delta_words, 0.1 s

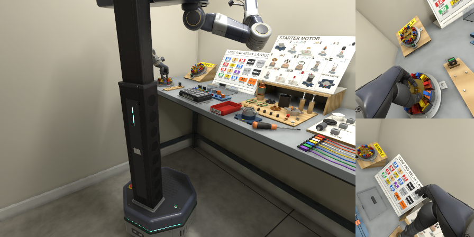R 412 30 1288, 0 100 0, 50 0 87, 96, tips 15 -12 123, 21 106 124, 4 106 125, -13 107 122, -28 104 102. L -108 346 1593, 5 100 5, -66 7 -75, 8, tips 15 -31 125, 16 -63 126, 6 -44 75, -10 -40 66, -21 -39 59. Base. Camera 1267, 0 40 91, 100 1 0

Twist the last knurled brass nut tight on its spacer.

R right 0 tipaway 0 L right 0 tipaway 0 close 5t500494500i500505500m500501500r500500500l500500500 B500500500
